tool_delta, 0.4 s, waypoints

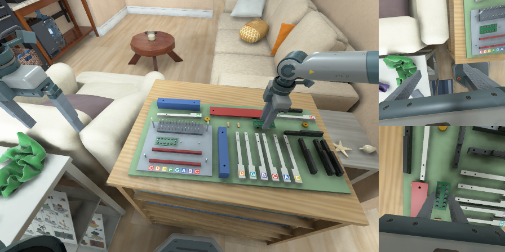R 314 540 469, 1 100 0, -9 0 -100, 39. L -366 353 298, 0 100 0, 100 0 -9, 128. Base. Camera 589, 0 77 64, 100 0 0

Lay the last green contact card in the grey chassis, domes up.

R425529442500500500490 L500500500500500500500 B500500500
